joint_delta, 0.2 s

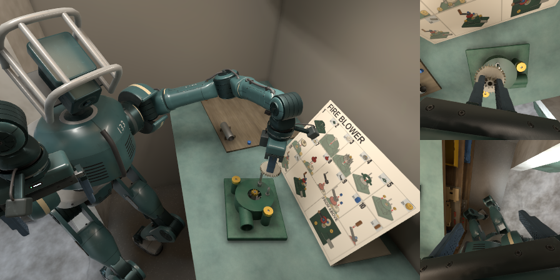R joints 151 52 -100 110 -40 112 -94, 277 -221 303, -1 0 -100, -35 -94 0, 110. L joints 111 35 -91 69 103 -107 -129, 543 238 181, 0 0 -100, 26 -97 0, 21. Torso joints 251. Base. Camera 670 -288 733, -41 62 -67, 83 55 1

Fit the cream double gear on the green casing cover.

R500499500499501500500500 L476471504481484522457479 B500500500
